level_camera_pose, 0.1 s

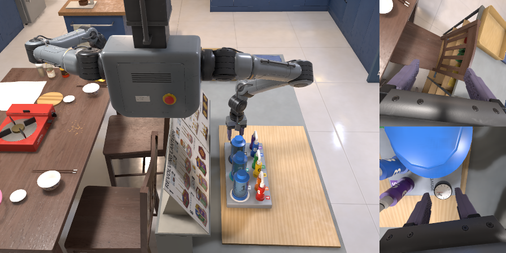R 201 1188 1302, 0 100 0, -99 0 -13, 50. L -432 975 1706, 24 83 51, 92 -36 14, 94. Base. Camera 1304, -2 65 76, 100 2 0
R550797575500600500401500487050 L392744677524583551592464514094 B500500500

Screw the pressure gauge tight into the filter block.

R555788580500600500401500487090
